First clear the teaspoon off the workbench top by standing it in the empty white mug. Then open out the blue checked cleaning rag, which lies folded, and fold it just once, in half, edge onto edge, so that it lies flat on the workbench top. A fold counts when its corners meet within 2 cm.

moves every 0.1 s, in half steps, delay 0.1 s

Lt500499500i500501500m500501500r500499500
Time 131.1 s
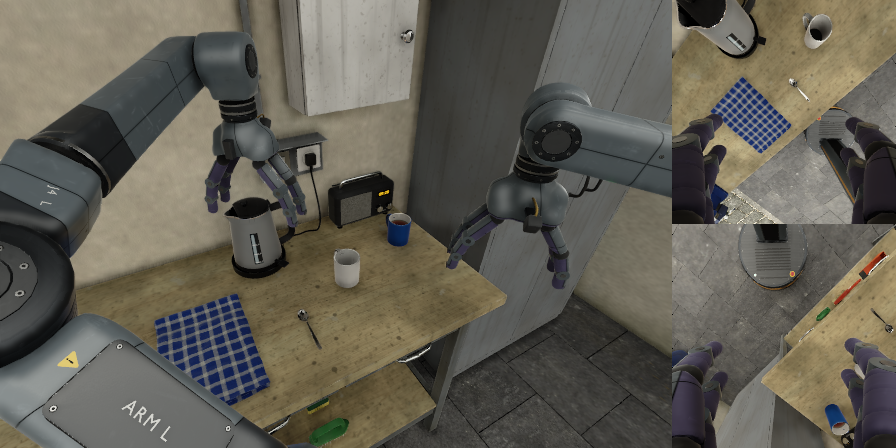C535 R573603366500600500405500530151t522413676i522587676m478587676r478413676e656555297 L458587392500600500595500470151t522588676i522412676m478412676r478588676e435547292

L509508509500496500500t500491500i500509500m500509500r500491500
L522524524500488500500t500488500i500512500m500512500r500488500
L537542542500480500500t500489500i500511500m500511500r500489500
L549556556500474500500t500492500i500511500m500511500r500489500
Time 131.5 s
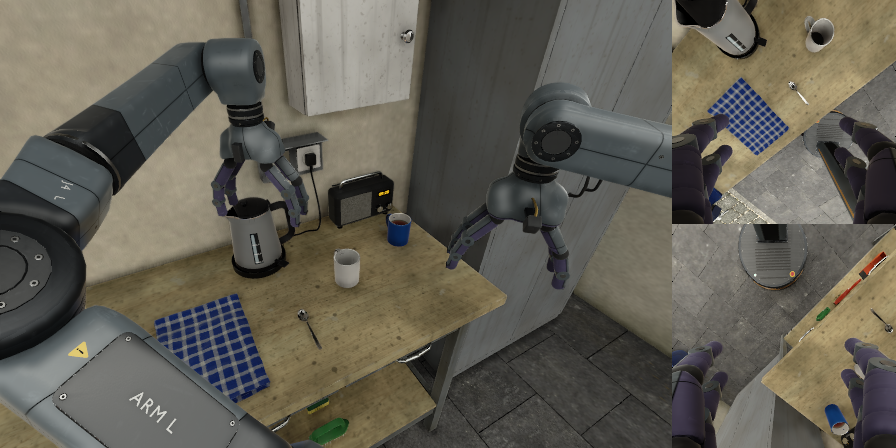C535 R573603365500600500405500530151t522413676i522587676m478587676r478413676e656555297 L461591396500600500597500476136t522578676i522422676m478422676r478578676e436547294

L557562563500470500500t500495500i500511500m500511500r500489500
L560564563502468499500t500495500i500504500m500504500r500496500
L560562563503468500500t500494500i500504500m500504500r500496500
L557562563503470500500t500499500r500499500
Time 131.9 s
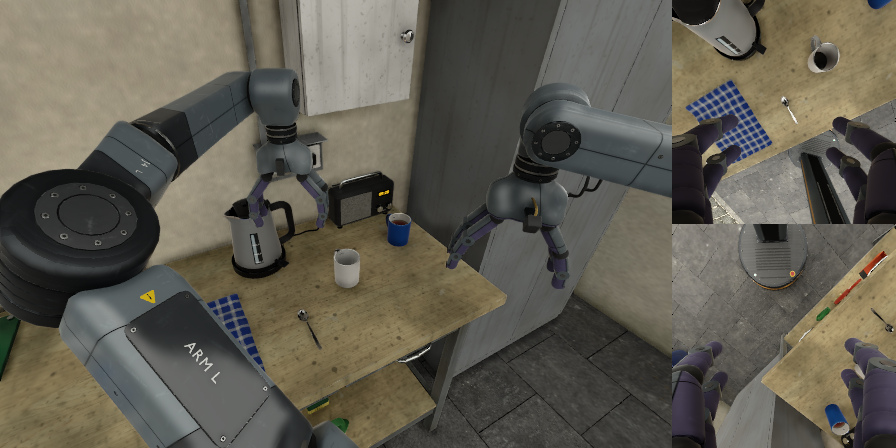C535 R573603366500600500405500530151t522413676i522587676m478587676r478413676e656555297 L475606411499600499600501502118t522569676i522432676m478432676r478568676e447544310

L557564563502470499500t500495502i500517501m500517501r500483501
L558564564503470498500t500499500i500503500m500503500r500497500
L558564564504468499500t500498500i500502500m500502500r500497500e541526562
L557562563503468500500t500499499i500494499m500494499r500506499e533542565
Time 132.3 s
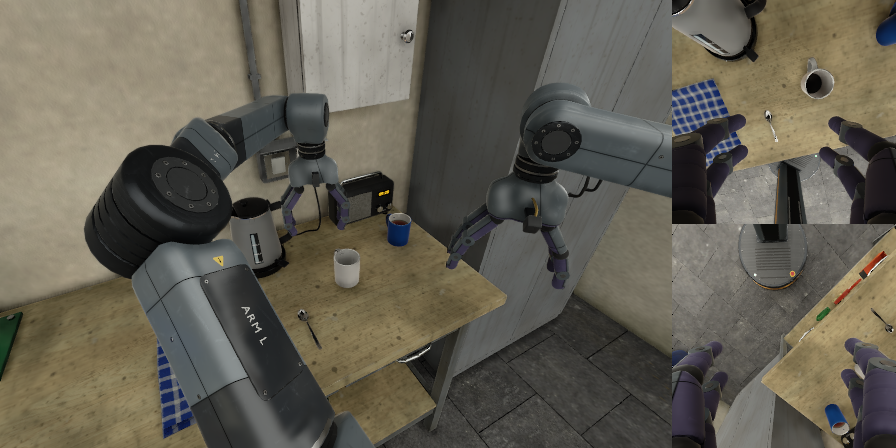C535 R573603366500600500405500530151t522413676i522587676m478587676r478413676e656555297 L486619424499600499598501522106t522566677i522441677m478441677r478559677e456545320

L551562555502468499500e533542557
L545560546503468498500e535530546
L541566540503478498500
L541578537
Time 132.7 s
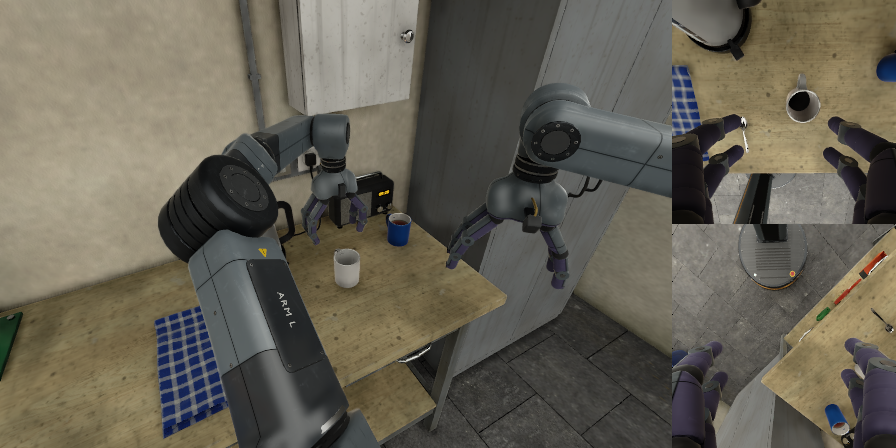C535 R573603366500600500405500530151t522413676i522587676m478587676r478413676e656555297 L497633435500600499590500545110t522565676i522436676m478436676r478564676e464553334

L536582531503498500500
L528572522
L518556512
L511540505
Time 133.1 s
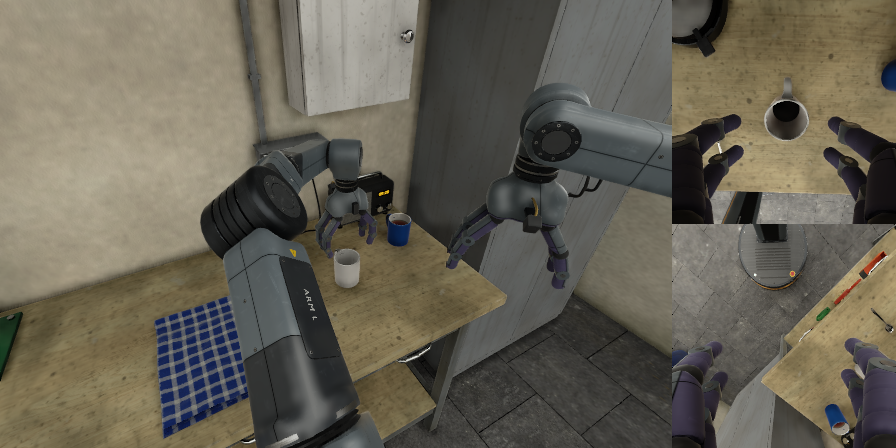C535 R574603366500600500405500530151t522413676i522587676m478587676r478413676e656555297 L505651441499600499589501546110t522565676i522436676m478436676r478564676e473562342

L506522501
L503506500
hold
hold
L500502500t500497499i500501500m500501500r500499500
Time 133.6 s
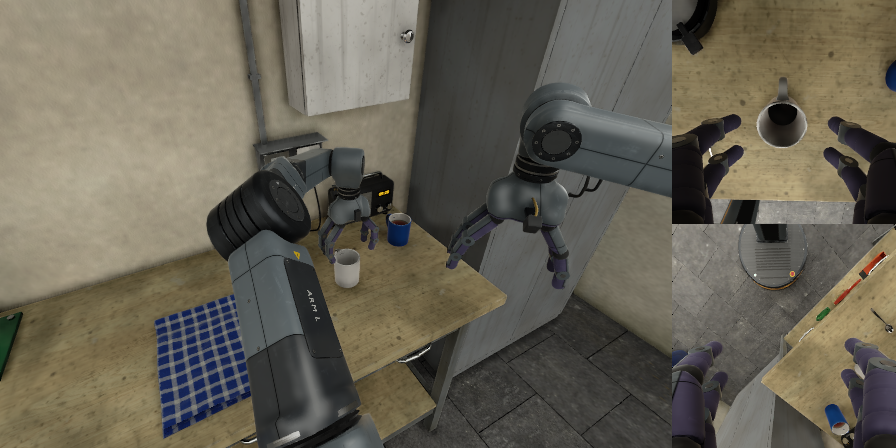C535 R573603366500600500405500530151t522413676i522587676m478587676r478413676e656555297 L505654442500600500589500546110t522565676i522436676m478436676r478564676e473563343

L499510498t500495499i500504500m500504500r500496500
L497522500t500485500i500520500m500520500r500480500
L498534501t500497500i500505500m500505500r500495500
L498542501t500486500i500521499m500521499r500479499
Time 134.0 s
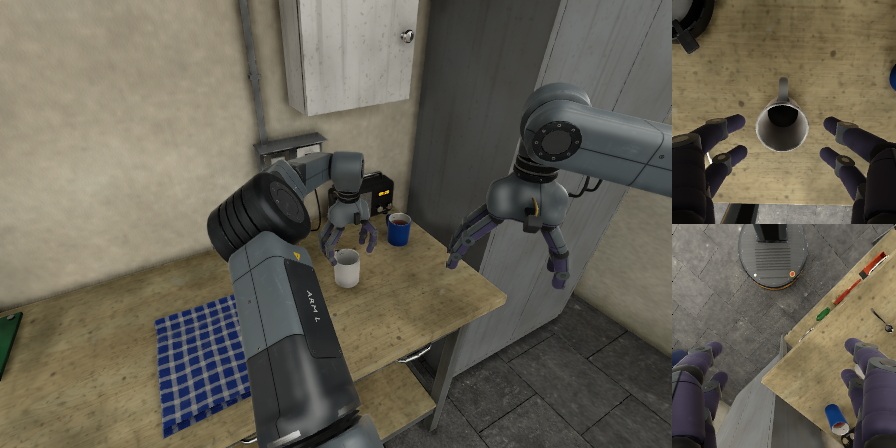C535 R573603366500600500405500530151t522413676i522587676m478587676r478413676e656555297 L505657442500600500589500546090t522555676i522446676m478446676r478554676e473564344

L498546501t500505500i500492500m500492500r500507500
L498544501t500505500
L498534501
L498524501
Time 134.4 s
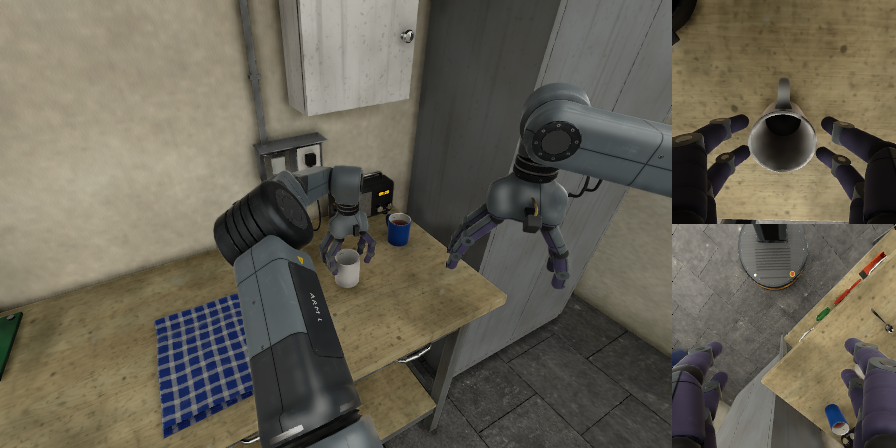C535 R573603366500600500405500530151t522413676i522587676m478587676r478413676e656555297 L505667442500600500589500546095t522558676i522443676m478443676r478556676e474568345

L500512500r500502500
L502504499499500498500
hold
hold
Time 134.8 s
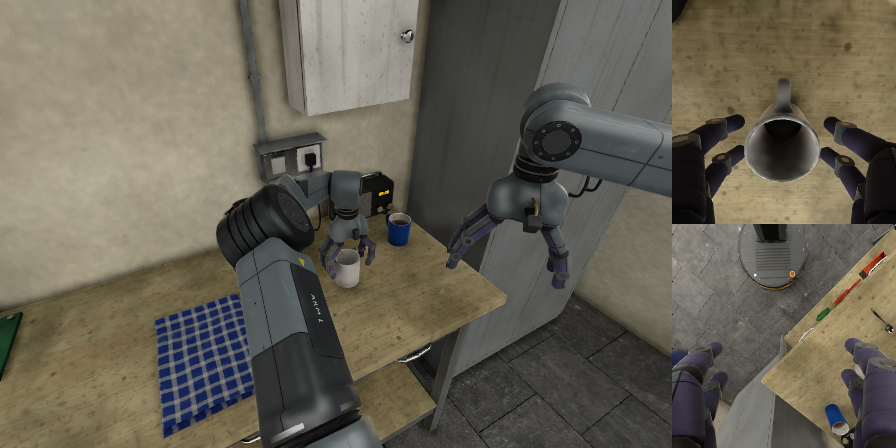C535 R573603366500600500405500530151t522413676i522587676m478587676r478413676e656555297 L505670442500600500589500546100t522559676i522440676m478440676r478559676e474569346

Lt500495500i500504500m500504500r500497500
Lt500487500i500512500m500512500r500489500
Lr500489500
Li500512500m500512500r500489500
Lt500491500i500512500m500512500r500488500
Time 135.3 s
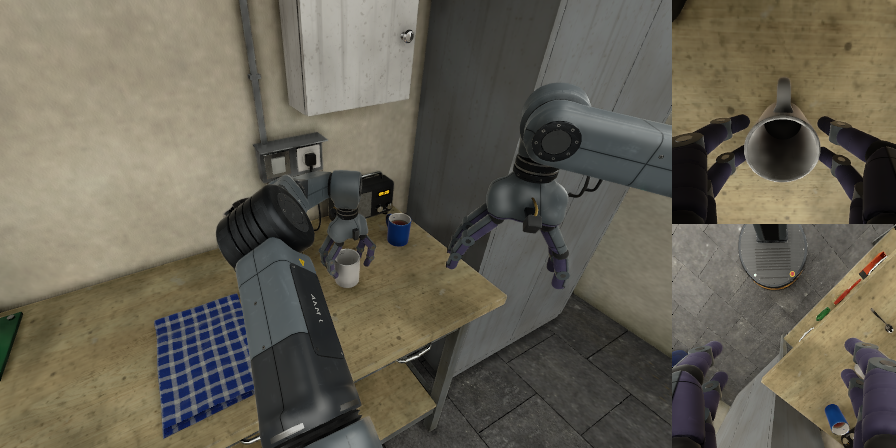C535 R573603366500600500405500530151t522413676i522587676m478587676r478413676e656555297 L505670442500600500589500546078t522548676i522450676m478450676r478550676e474570346

Lt500494500i500506500m500506500r500493500
Li500505499m500505499r500495499
Lt500492499i500511498m500510498r500490498
Lt500489498i500517497m500516497r500484497
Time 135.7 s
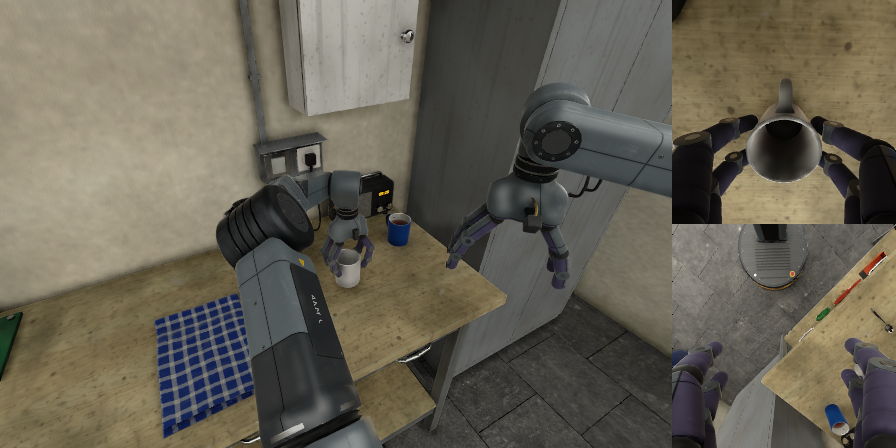C535 R573603366500600500405500530151t522413676i522587676m478587676r478413676e656555297 L505670442500600500589500546064t522542676i522459676m478459676r478541676e474570346

Li500515497
L500498500t500490498
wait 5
L499496498
hold
hold
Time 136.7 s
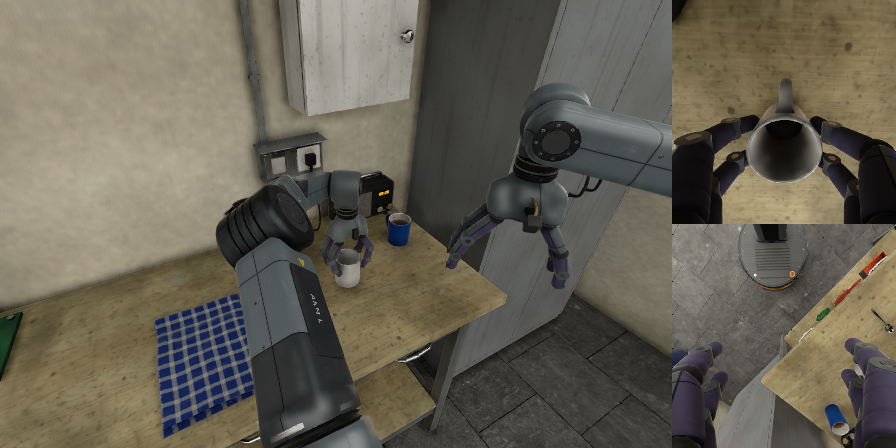C535 R573603366500600500405500530151t522413676i522587676m478587676r478413676e656555297 L504670442500600500589500546061t522540676i522460676m478461675r478540675e474570346

L502498499
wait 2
L497498507
L494498512
L489498520
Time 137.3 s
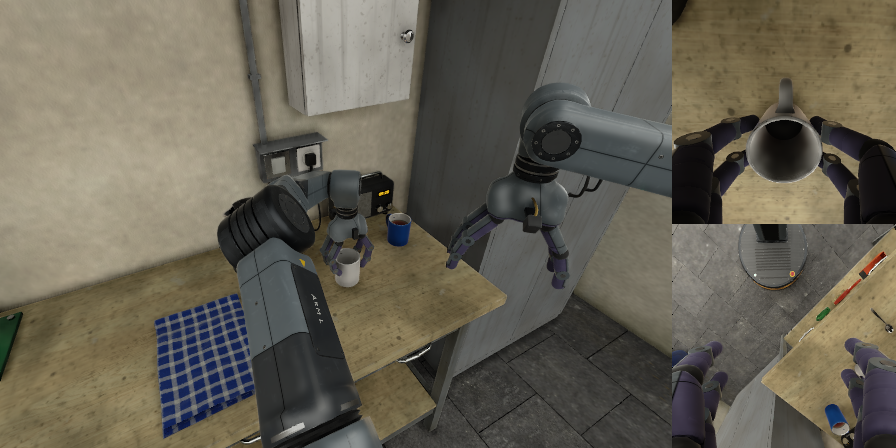C535 R573603366500600500405500530151t522413676i522587676m478587676r478413676e656555297 L504670443500600499589500546061t522540676i522460676m478461675r478540675e474570346

L487496524
L487498526
L489498525
L489498520e519512509
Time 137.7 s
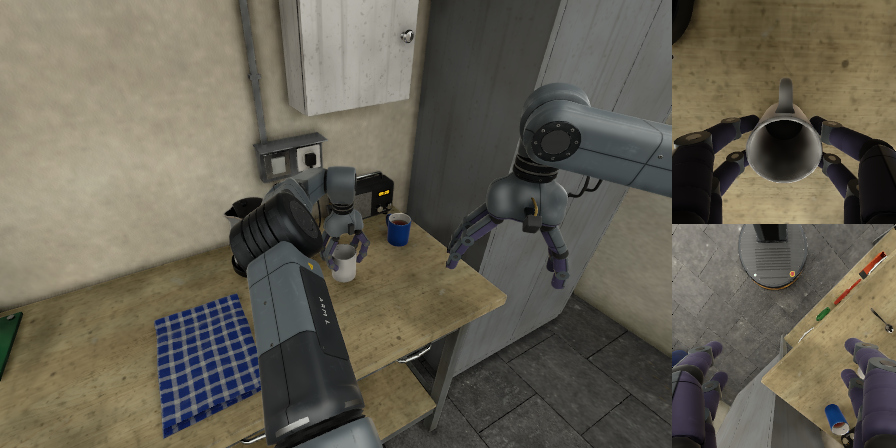C535 R573603366500600500405500530151t522413676i522587676m478587676r478413676e656555297 L501670448501600499589500546061t522540676i522460676m478461675r478540675e477574349

L492498513e521498505
L495496506
L498496501
hold
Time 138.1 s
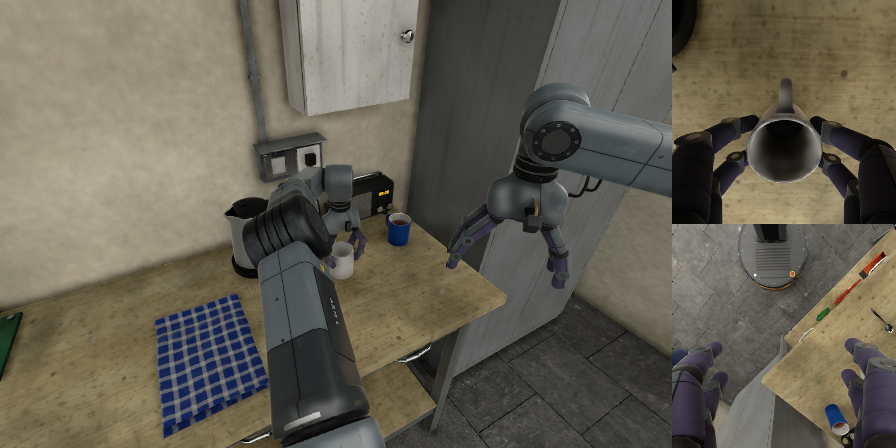C535 R573603366500600500405500530151t522413676i522587676m478587676r478413676e656555297 L500669451501600499589500546061t522540676i522460676m478461675r478540676e480576350

hold
Lt500493498i500511498m500510498r500490498
Lt500498500i500504500m500503500r500497500
Lt500501500i500499500m500499500r500501500
Lt500502500i500498500m500498500r500502500
Lt500503500i500497500m500497500r500503500
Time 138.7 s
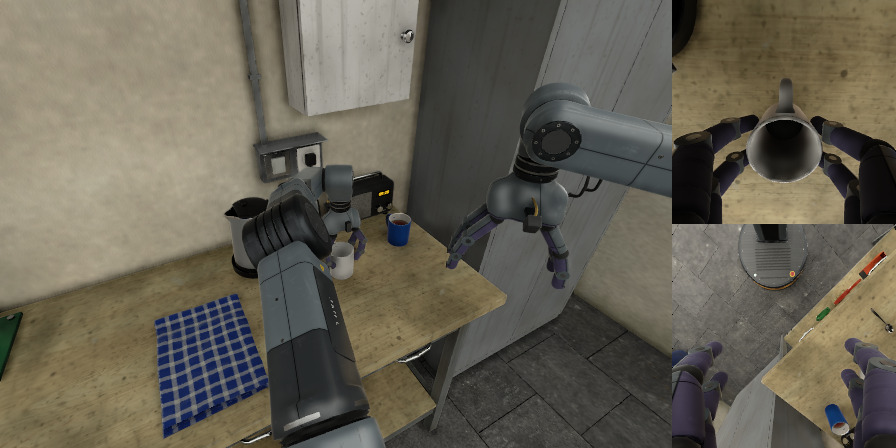C535 R573603366500600500405500530151t522413676i522587676m478587676r478413676e656555297 L500669451500600500589500546065t522542676i522458676m478459676r478541676e480575350

L500498500t500504500i500496500m500496500r500504500
Lt500511500i500488500m500488500r500512500
Lt500511500i500488500m500487500r500512500
Lr500510500
